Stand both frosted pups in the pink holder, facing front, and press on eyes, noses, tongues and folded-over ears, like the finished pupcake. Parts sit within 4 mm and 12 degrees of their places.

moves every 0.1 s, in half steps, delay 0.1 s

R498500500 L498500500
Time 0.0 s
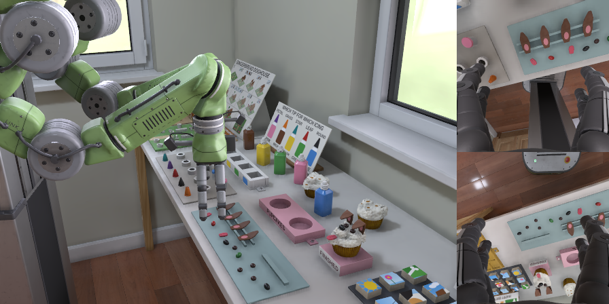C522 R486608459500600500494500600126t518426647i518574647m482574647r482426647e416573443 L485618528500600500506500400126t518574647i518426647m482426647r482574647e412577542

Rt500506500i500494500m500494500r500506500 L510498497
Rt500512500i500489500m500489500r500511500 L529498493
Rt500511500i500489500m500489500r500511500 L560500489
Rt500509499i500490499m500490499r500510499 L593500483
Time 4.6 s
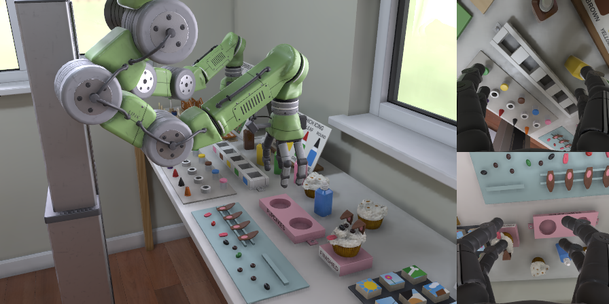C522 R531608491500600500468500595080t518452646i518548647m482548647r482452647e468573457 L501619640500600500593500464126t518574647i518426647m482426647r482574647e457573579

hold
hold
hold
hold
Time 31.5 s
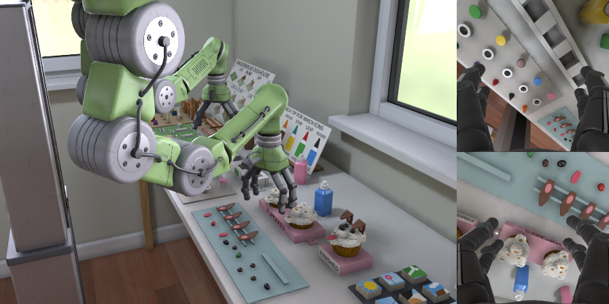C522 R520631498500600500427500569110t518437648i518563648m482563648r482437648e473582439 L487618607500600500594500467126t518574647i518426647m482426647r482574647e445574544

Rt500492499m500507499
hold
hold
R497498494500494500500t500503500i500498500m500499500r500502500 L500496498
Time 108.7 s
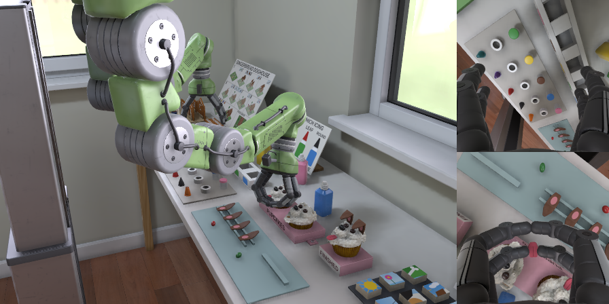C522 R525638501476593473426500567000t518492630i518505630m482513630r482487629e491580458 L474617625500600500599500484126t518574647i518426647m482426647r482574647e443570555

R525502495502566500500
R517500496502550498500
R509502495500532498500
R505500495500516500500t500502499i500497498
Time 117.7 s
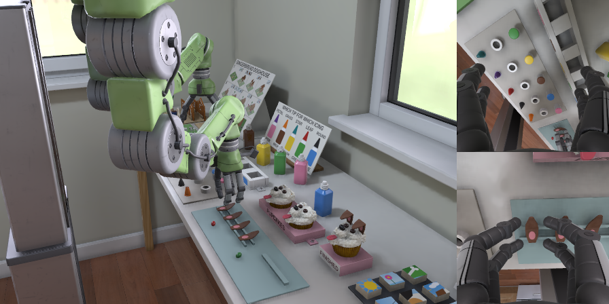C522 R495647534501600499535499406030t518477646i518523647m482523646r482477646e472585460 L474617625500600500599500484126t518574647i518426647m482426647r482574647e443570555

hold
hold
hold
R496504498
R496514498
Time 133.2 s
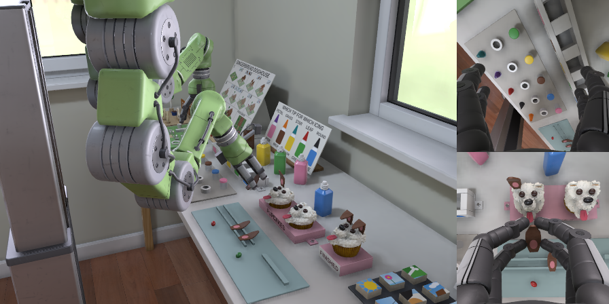C522 R516628525555581521535500406006t519488645i518510645m482518646r482483646e464593437 L474617625500600500599500484126t518574647i518426647m482426647r482574647e443570555

R540502505518500452500
R538504505518500452500
R540504505518500454500
R540506505518500452500
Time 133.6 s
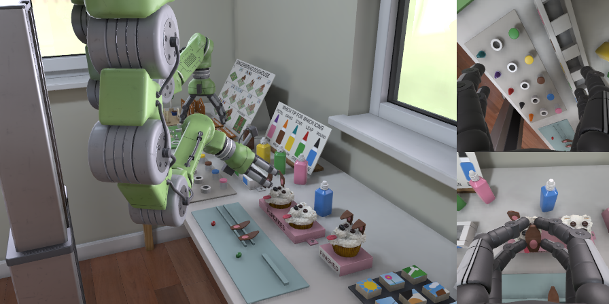C522 R526627526579553529535500406006t519488645i518510645m482518646r482483646e462597432 L474617625500600500599500484126t518574647i518426647m482426647r482574647e443570555

R540506505518500454500
R536508504517500458500
R532506504515500464500
R522506503509500473500
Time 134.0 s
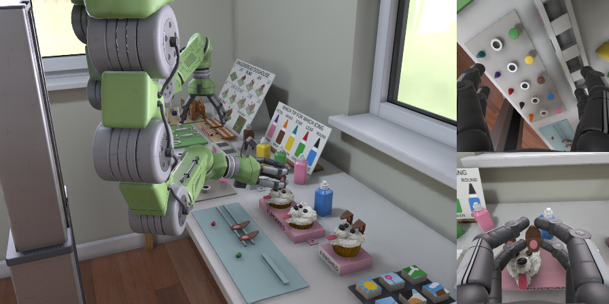C522 R535628528592522534534501406006t519488645i518510645m482518646r482483646e463601433 L474617625500600500599500484126t518574647i518426647m482426647r482574647e443570555

R512504499506500483500
hold
R500500496
R500498498
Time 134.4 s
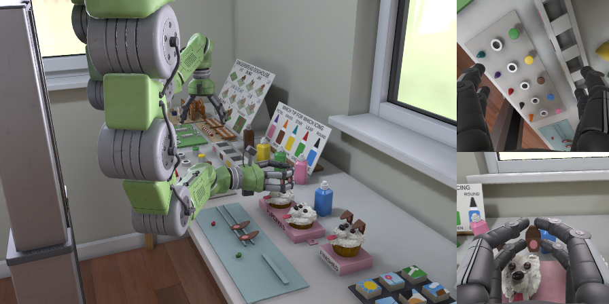C522 R537628529593510534535500406006t519488645i518510645m482518646r482483646e463602434 L474617625500600500599500484126t518574647i518426647m482426647r482574647e443570555

hold
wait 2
R502502498500498500500
R504508500
R506514503500498500500
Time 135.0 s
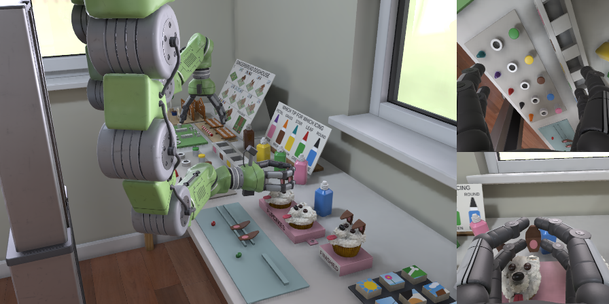C522 R538629529593511535535500406006t519488645i518510645m482518646r482483646e463602434 L474617625500600500599500484126t518574647i518426647m482426647r482574647e443570555

R506518503500498500500
R502522500500498500500
R500522498
R499516496
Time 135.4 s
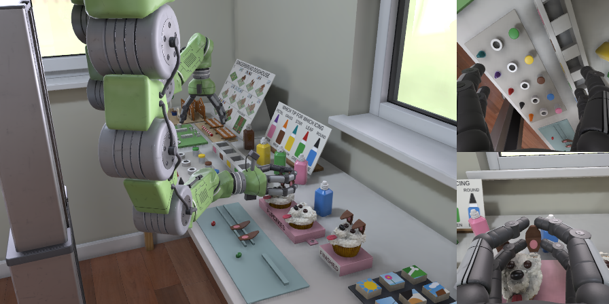C522 R539633530593511536536500407006t519488645i518510645m482518646r482483646e464602436 L474617625500600500599500484126t518574647i518426647m482426647r482574647e443570555

R497510496
hold
hold
Rt500497502i500505502m500497501r500501501
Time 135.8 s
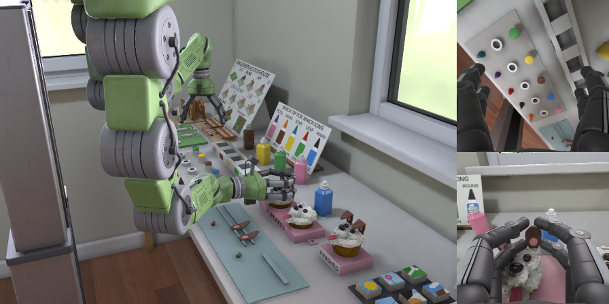C522 R538635530593511536536500407006t519488645i518510645m482517646r482484646e464602436 L474617625500600500599500484126t518574647i518426647m482426647r482574647e443570555

Rr500502501
Rm500496500
Rt500499500m500496499
Rr500502499
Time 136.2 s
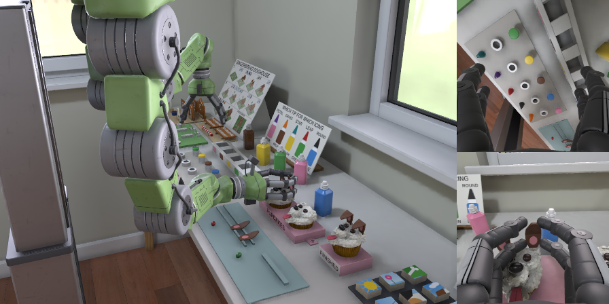C522 R538635530593511536536500407013t519486647i518514646m482515647r482484647e464602436 L474617625500600500599500484126t518574647i518426647m482426647r482574647e443570555

Rm500500499
Rm500501500
Rr500499500
hold
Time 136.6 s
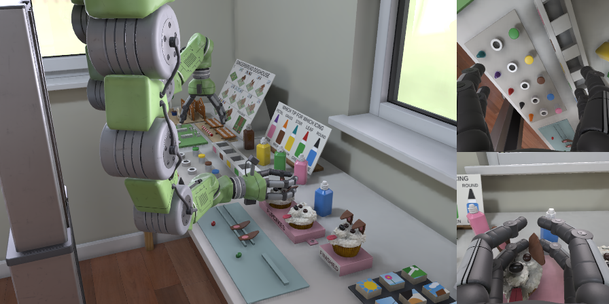C522 R538635530593511536536500407014t519485647i518514646m482514646r482486647e464602436 L474617625500600500599500484126t518574647i518426647m482426647r482574647e443570555

hold
R498500498
hold
R500502498
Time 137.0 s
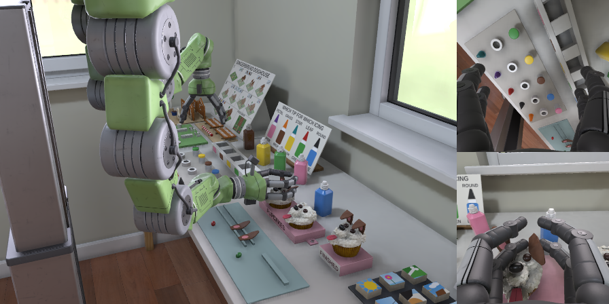C522 R538636530593511536536500407014t519485647i518514646m482515647r482485647e464602436 L474617625500600500599500484126t518574647i518426647m482426647r482574647e443570555

hold
R498500498
hold
hold
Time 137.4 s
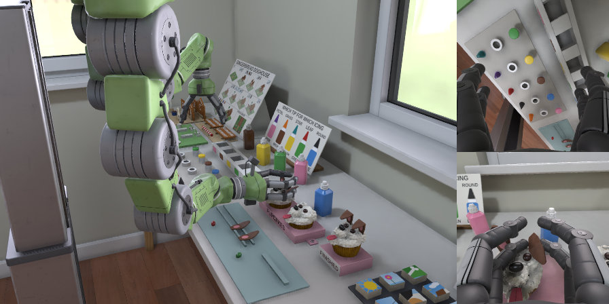C522 R538636530593511536536500407014t519485647i518514647m482515647r482485647e464602437 L474617625500600500599500484126t518574647i518426647m482426647r482574647e443570555

hold
R498502498
hold
R500502498
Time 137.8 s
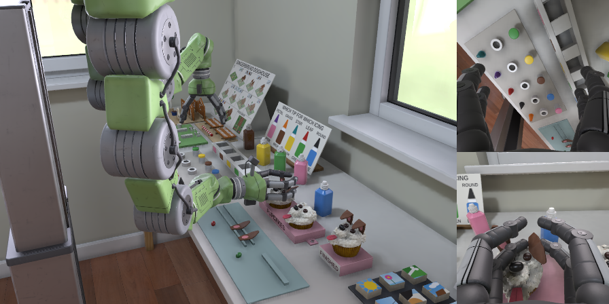C522 R538636530593511536536500407014t519485647i518514647m482515647r482485647e464602437 L474617625500600500599500484126t518574647i518426647m482426647r482574647e443570555

hold
hold
hold
R498500498t500503500i500497500m500497500r500503500
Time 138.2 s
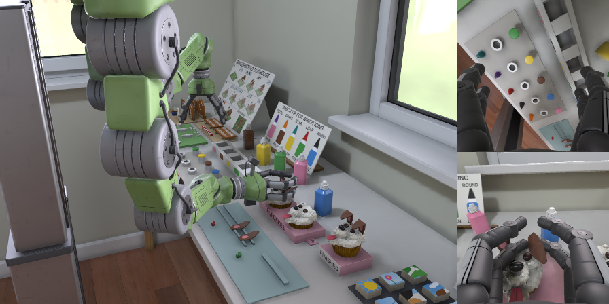C522 R538636530593511536536501407014t519485647i518514647m482515647r482485647e464602437 L474617625500600500599500484126t518574647i518426647m482426647r482574647e443570555

R498496500t500505500i500495500m500495500r500505500
R498494502t500505500m500495500r500505500
R498494502t500505500i500495500m500495500r500505500
Rt500505500i500495500m500495500r500506500
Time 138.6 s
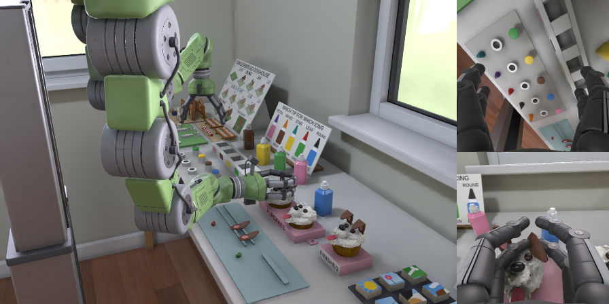C522 R538636531593511536536500407004t519490647i518510647m482510647r482489647e464602437 L474617625500600500599500484126t518574647i518426647m482426647r482574647e443570555

Rt500505500i500495500m500495500r500505500
Rt500501499i500498499m500497499r500503499
Rt500503498i500494497m500494497r500506497
Rt500502498i500496497m500495497r500505497
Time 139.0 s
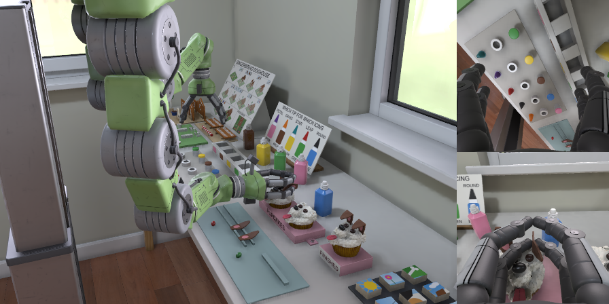C522 R538635531593511536536500407000t519493647i518507647m482508647r482492647e464602437 L474617625500600500599500484126t518574647i518426647m482426647r482574647e443570555

hold
Rm500496498
Ri500497499
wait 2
R498494498
R499488496
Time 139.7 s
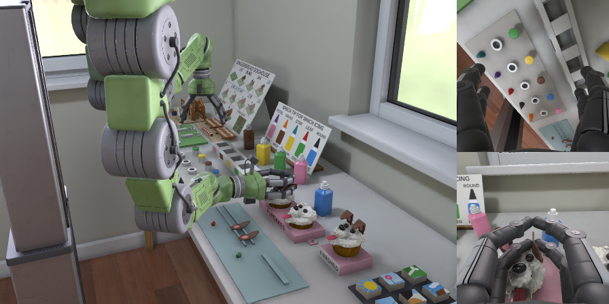C522 R538635531593511536536500407000t519493646i518507646m482508646r482492647e464602437 L474617625500600500599500484126t518574647i518426647m482426647r482574647e443570555

R501480494
R501474494
R501470494500500504500
R503470494497500510500
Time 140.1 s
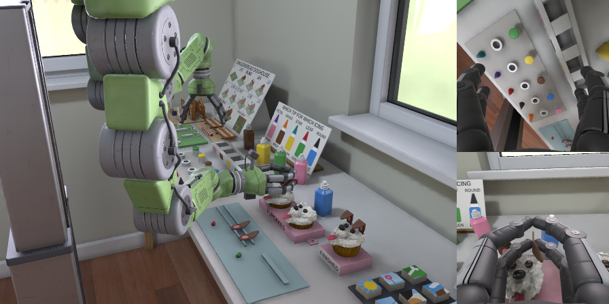C522 R538630530592512536537500407000t519493646i518507646m482508646r482492647e464602435 L474617625500600500599500484126t518574647i518426647m482426647r482574647e443570555

R505474495494500519500
R506478497488500529500
R508484501486500535500
R508488501485502538500
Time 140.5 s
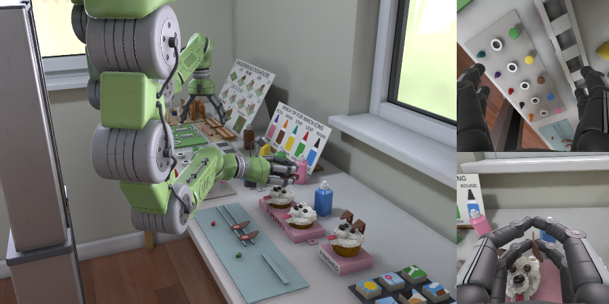C522 R540626530588532535536500407000t519493646i518507646m482508646r482492647e464599434 L474617625500600500599500484126t518574647i518426647m482426647r482574647e443570555

R508492503485508542500
R508494503484516544500
R507494505488530545500
R508496503490544545500
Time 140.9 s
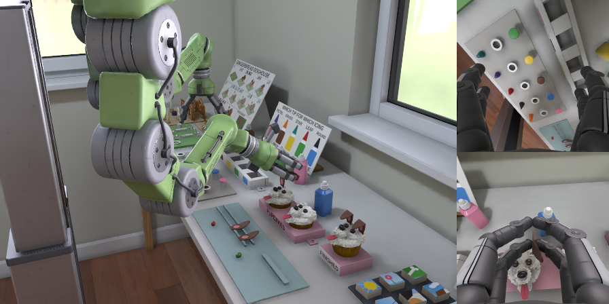C522 R541626530576562520524501403000t519493646i518507646m482508646r482492647e469593445 L474617625500600500599500484126t518574647i518426647m482426647r482574647e443570555

R508494503494556548500
R508494499498564548500
R507496495504568547500
R507498491511568546500
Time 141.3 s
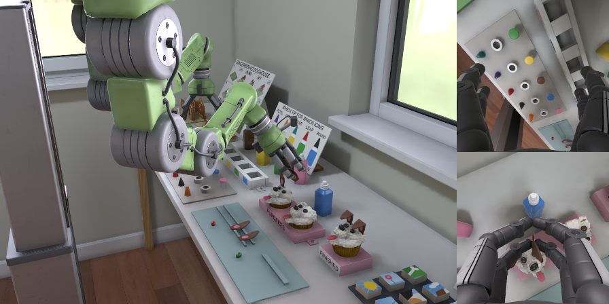C522 R543626530552585490479501402000t519493646i518507646m482508646r482492647e479580466 L474617625500600500599500484126t518574647i518426647m482426647r482574647e443570555

R506498487517568544500
R504502484521568541500
R502504482528568538500
R500508482530566534500
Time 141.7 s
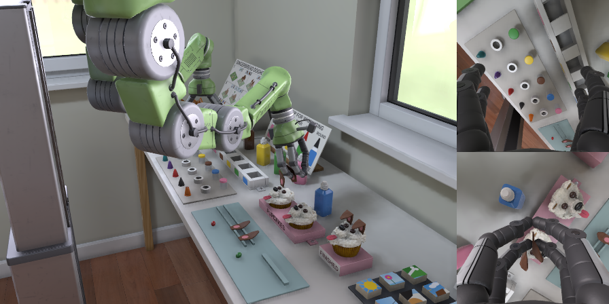C522 R543627528516598487433501426000t519493646i518507646m482508646r482492647e491573471 L474617625500600500599500483126t518574647i518426647m482426647r482574647e443570555

R496512483531560528500
R494514485530552522500
R495514489521536513500
R497512492513522508500
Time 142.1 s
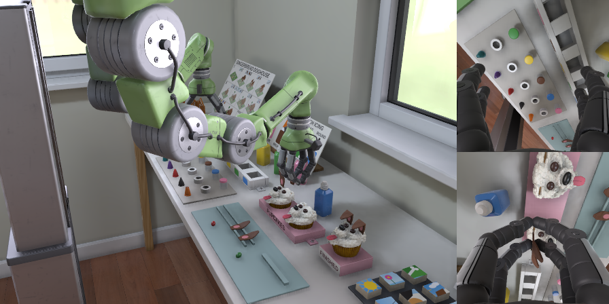C522 R542631526498600504410500456000t519493646i518507646m482508646r482492647e494579464 L474617625500600500599500484126t518574647i518426647m482426647r482574647e443570555

R497508496508510503500
R499506496
R498502498
hold
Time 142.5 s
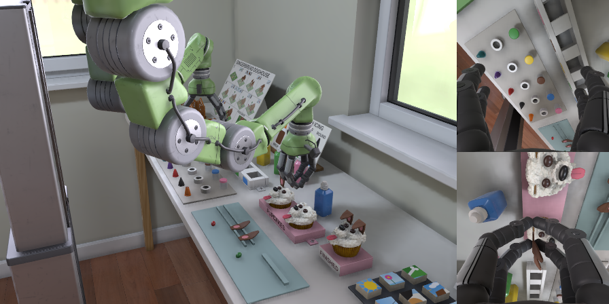C522 R541632526497600508408500460000t519493646i518507646m482508646r482492647e494581462 L474617625500600500599500484126t518574647i518426647m482426647r482574647e443570555

hold
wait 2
R498502498
R498506498
R498510498
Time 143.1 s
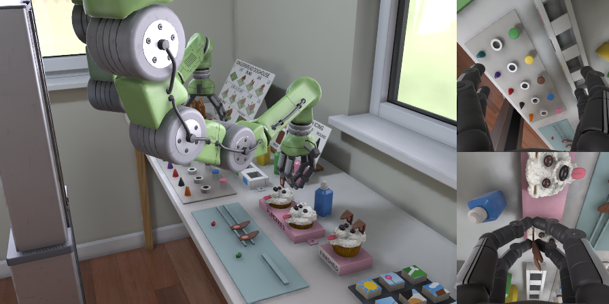C522 R541633526497600507408500460000t519493646i518507646m482508646r482492647e494581462 L474617625500600500599500484126t518574647i518426647m482426647r482574647e443570555

R498514498
R498516498
R498516498
R498512498
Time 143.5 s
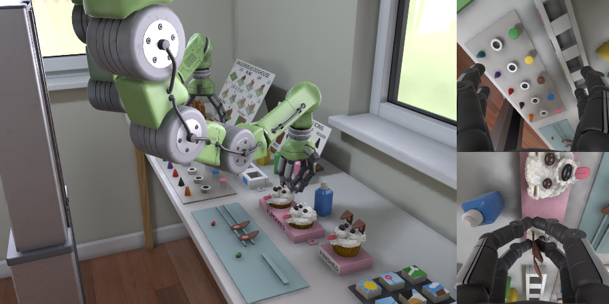C522 R541636526497600507408500460000t519493646i518507646m482508646r482492647e494582462 L474617625500600500599500484126t518574647i518426647m482426647r482574647e443570555

R498508498
hold
Rr500504498
R499500496
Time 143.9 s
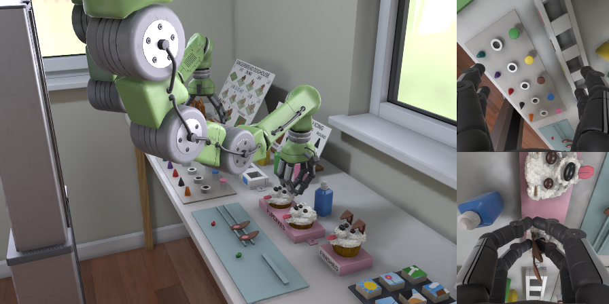C522 R541637526497600508408500460000t519493646i518507646m482508646r482492646e494582462 L474617625500600500599500484126t518574647i518426647m482426647r482574647e443570555

hold
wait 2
R497498496500506500500
R495498493500512500500
R497498494t500497500i500501499m500501499r500500499
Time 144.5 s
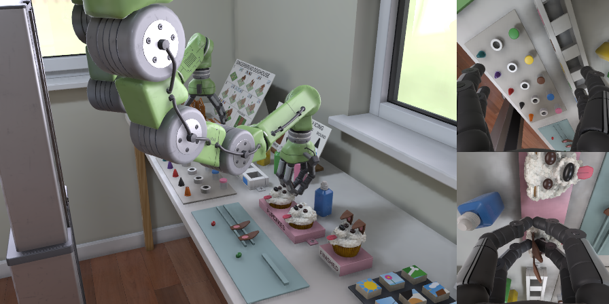C522 R541637526497600508407500463000t519493646i518507646m482508646r482492646e493583461 L474617625500600500599500484126t518574647i518426647m482426647r482574647e443570555

Rt500490500i500510500m500509500r500491500
Rt500485501i500515501m500514501r500486501
Rt500487501i500514501m500513501r500487501
hold
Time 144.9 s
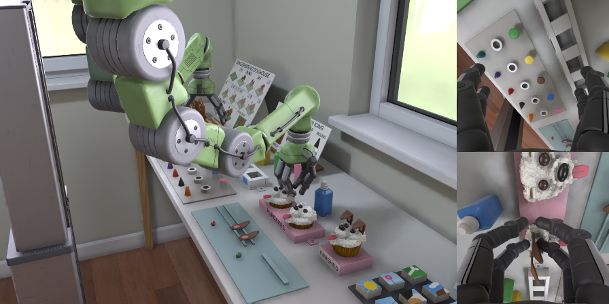C522 R541637525497600508406500465020t519481647i518517646m482517647r482482647e493583461 L474617625500600500599500484126t518574647i518426647m482426647r482574647e443570555

Rt500498500
hold
hold
hold
R498490498
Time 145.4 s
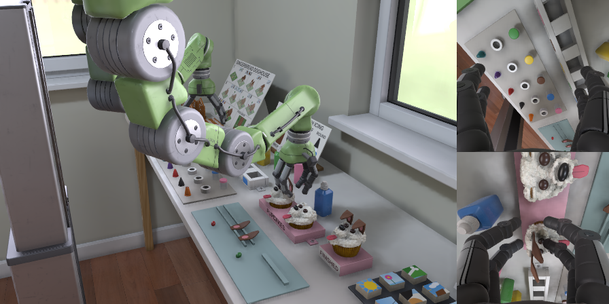C522 R541637525497600508406500465030t519477647i518523646m482523647r482477647e493583461 L474617625500600500599500484126t518574647i518426647m482426647r482574647e443570555

R496478498
R497466496
R497458496
R496456498498498500500
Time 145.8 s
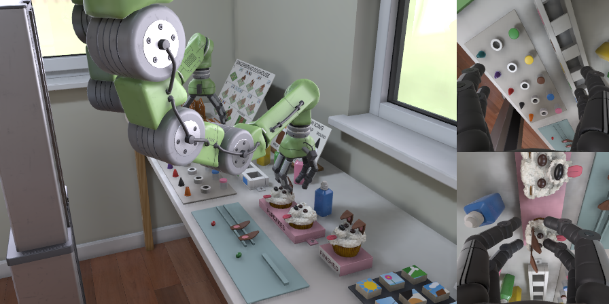C522 R540631525497600508406500465030t519477647i518523646m482523647r482477647e493581461 L474617625500600500599500484126t518574647i518426647m482426647r482574647e443570555

R498462500498494500500
R502474502494478497500
R505486507491460495500
R508492515487440492500
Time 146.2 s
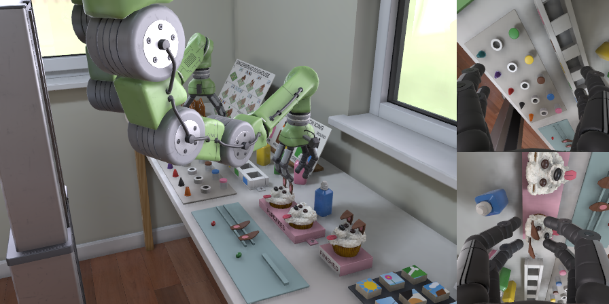C522 R541625526498600503413500450030t519477647i518523646m482523647r482477647e494577464 L474617625500600500599500484126t518574647i518426647m482426647r482574647e443570555

R512494520485424488500
R509494521486416484500
R505494523488412480500e485478520 Le502502502
R505494523491410477500
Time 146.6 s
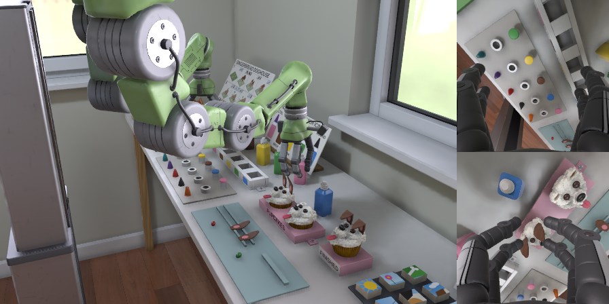C522 R544625531510599495457500410030t519477647i518523646m482523647r482477647e493571470 L474617625500600500599500483126t518574647i518426647m482426647r482574647e443570555

R501496522495412477500
R500496518499420478500
R500496514502432482500
R499500510503450488500
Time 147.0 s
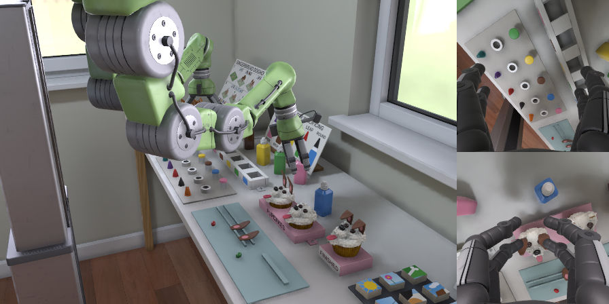C522 R545624536527596504516500401030t519477647i518523646m482523647r482477647e488574468 L474617625500600500599500484126t518574647i518426647m482426647r482574647e443570555

R499504506503470492500
R498516500500486496500
R498526498500496498500
R498524498
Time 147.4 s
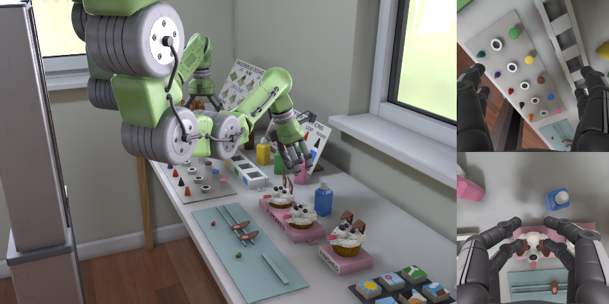C522 R545627537529595508530499405030t519477647i518523646m482523647r482477647e487576466 L474617625500600500599500484126t518574647i518426647m482426647r482574647e443570555

R498514498
R493504495
R485498492
R481496492
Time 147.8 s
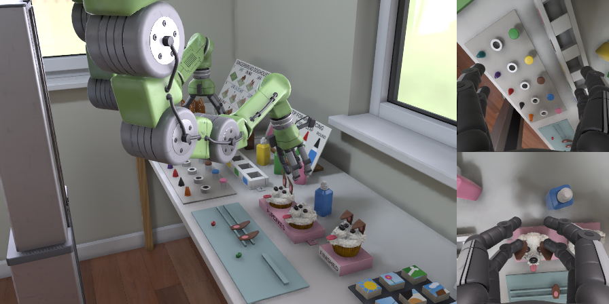C522 R543629537529595509530500404030t519477647i518523646m482523647r482477647e486578465 L474617625500600500599500484126t518574647i518426647m482426647r482574647e443570555

R479498491
R479500491
R481506492
R483512492
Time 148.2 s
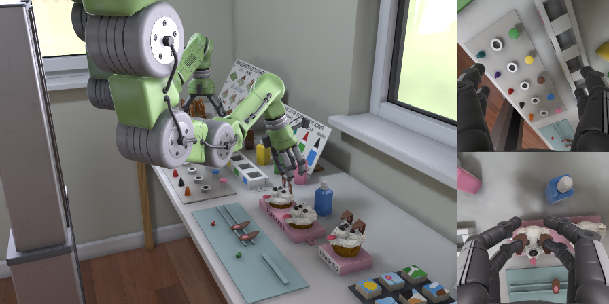C522 R539630535530595509530500404030t519477647i518523646m482523647r482477647e483579463 L474617625500600500599500484126t518574647i518426647m482426647r482574647e443570555

R485512492
R491512495
R493510495
hold
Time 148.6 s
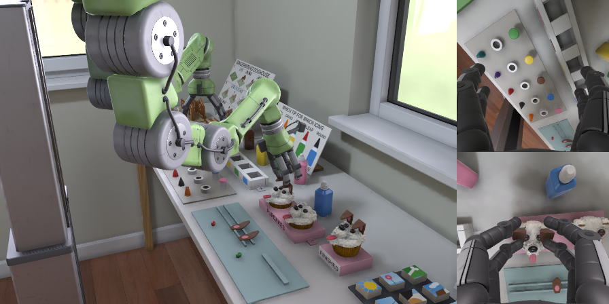C522 R537632535529595509529500404030t519477647i518523646m482523647r482477647e482581461 L474617625500600500599500484126t518574647i518426647m482426647r482574647e443570555

hold
R500500498
hold
hold
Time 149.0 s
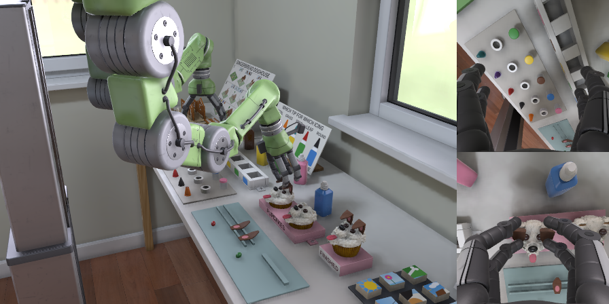C522 R537633535529595509529500404030t519477647i518523646m482523647r482477647e482581461 L474617625500600500599500484126t518574647i518426647m482426647r482574647e443570555

R498498498
R498496498
R498490498
R497484496
R486480486500500504500
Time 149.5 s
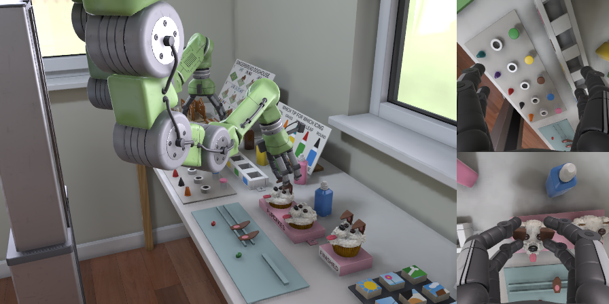C522 R537631535529595509529500404030t519477647i518523646m482523647r482477647e482581461 L474617625500600500599500484126t518574647i518426647m482426647r482574647e443570555

R473480476499498508500
R455492460497498512500
R436504444494496517500
R425522434493496521500
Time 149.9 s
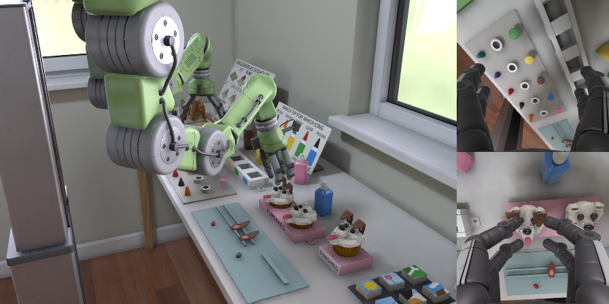C522 R527630527521598507531500405030t519477647i518523646m482523647r482477647e478582455 L474617625500600500599500484126t518574647i518426647m482426647r482574647e443570555

R421536434491496521500
R421548434491496521500
R427552439491496521500
R442554451494498517500
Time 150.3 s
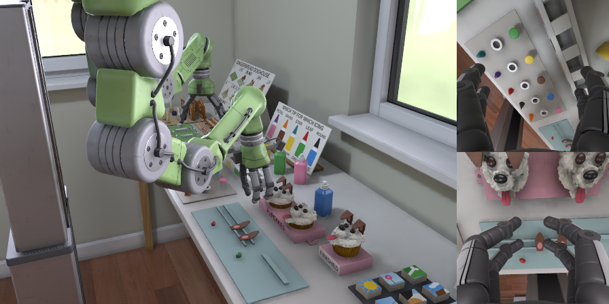C522 R510639513506600502534500406030t519477647i518523646m482523647r482477647e472586444 L474617625500600500599500484126t518574647i518426647m482426647r482574647e443570555

R460550465497498512500
R478538479497500508500
R491522491
R498508498
